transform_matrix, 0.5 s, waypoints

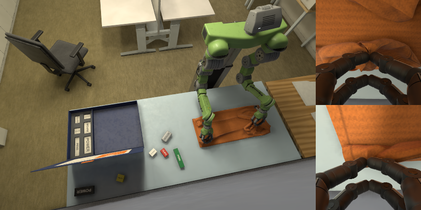R 511 -234 62, 54 0 -84, -1 100 0, 0, tips 18 -8 144, 18 6 144, -18 5 143, -18 -4 143. L 442 223 90, 37 1 -93, -1 100 0, 0, tips 19 8 145, 18 -6 144, -18 -4 143, -18 5 143. Base. Camera 760 -714 1459, -41 9 -91, 17 98 2
right matrix: -0.842 -0.008 0.540 0.511 -0.009 1.000 0.002 -0.234 -0.540 -0.003 -0.842 0.062; gripper: 0.000; thumb: 0.018 -0.008 0.144; index: 0.018 0.006 0.144; middle: -0.018 0.005 0.143; ring: -0.018 -0.004 0.143
left matrix: -0.930 -0.010 0.366 0.442 -0.008 1.000 0.006 0.223 -0.366 0.002 -0.930 0.090; gripper: 0.000; thumb: 0.019 0.008 0.145; index: 0.018 -0.006 0.144; middle: -0.018 -0.004 0.143; ring: -0.018 0.005 0.143
base: 0.000 0.000 0.000

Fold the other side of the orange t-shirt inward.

right matrix: -0.823 -0.008 0.568 0.501 -0.010 1.000 0.001 -0.234 -0.568 -0.005 -0.823 0.046; thumb: 0.018 0.015 0.130; index: 0.018 -0.027 0.121; middle: -0.018 -0.027 0.121; ring: -0.018 0.027 0.121
left matrix: -0.926 -0.010 0.376 0.422 -0.010 1.000 0.003 0.223 -0.376 -0.001 -0.926 0.058; thumb: 0.019 -0.017 0.129; index: 0.018 0.029 0.120; middle: -0.018 0.028 0.120; ring: -0.018 -0.028 0.120
